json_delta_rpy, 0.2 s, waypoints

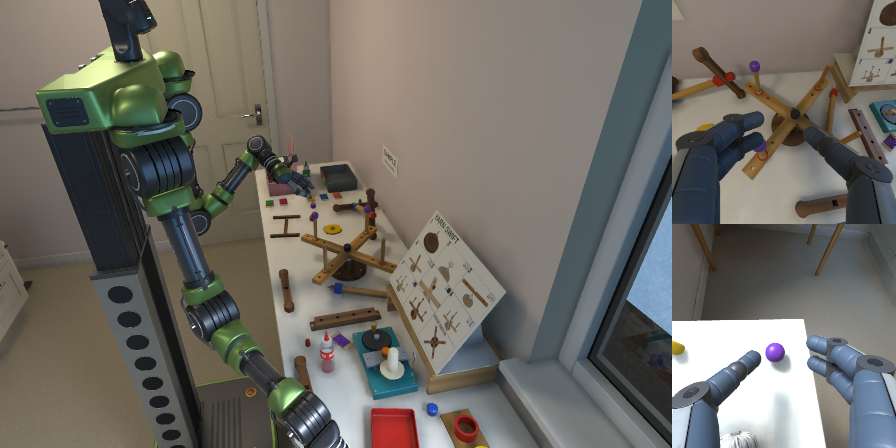R 352 -763 69, -18 -66 -73, -98 3 21, 45, tips 0 -32 145, 12 31 147, -12 31 146. L 468 221 322, 74 -16 -65, -21 -98 0, 39, tips 0 29 145, 12 -28 147, -12 -28 146. Base. Camera 279 -1128 996, 18 84 -51, 98 -22 -2

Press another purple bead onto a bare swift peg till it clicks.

{"right": {"position": {"x": 0.1, "y": 0.2, "z": 0.2}, "thumb": {"thumb_x": 0.0, "thumb_y": 0.6, "thumb_z": -0.1}, "index": {"index_x": 0.0, "index_y": -0.1, "index_z": -0.8}, "middle": {"middle_x": 0.0, "middle_y": -0.1, "middle_z": -0.1}}, "left": {"position": {"x": 0.0, "y": 0.2, "z": 0.0}, "thumb": {"thumb_x": 0.0, "thumb_y": 0.1, "thumb_z": 0.0}, "index": {"index_x": 0.0, "index_y": 0.1, "index_z": 0.0}, "middle": {"middle_x": 0.0, "middle_y": 0.2, "middle_z": 0.0}}, "base": {"forward": 0.0, "left": -0.1, "turn_left": 0.0}}
